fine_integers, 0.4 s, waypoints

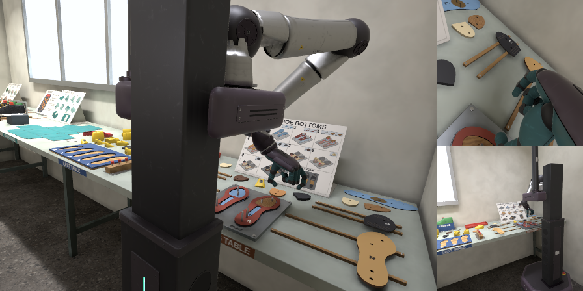R 353 -50 81, 11 -7 -99, 27 -96 9, 39, tips 15 10 115, 15 84 116, 6 43 74, -10 40 66, -21 39 59. Base. Camera -387 -321 378, 78 59 -23, 62 -78 7
35314,-5043,8119,30263,4253,1470,3906,1548,959,11501,1505,8403,11596,619,4326,7410,-963,3987,6595,-2126,3915,5945,0,0,0

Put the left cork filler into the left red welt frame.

43658,-12590,8202,27842,12832,1333,3868,1553,970,11504,1511,8373,11579,621,4341,7364,-967,3986,6604,-2071,3884,5942,-9,0,0
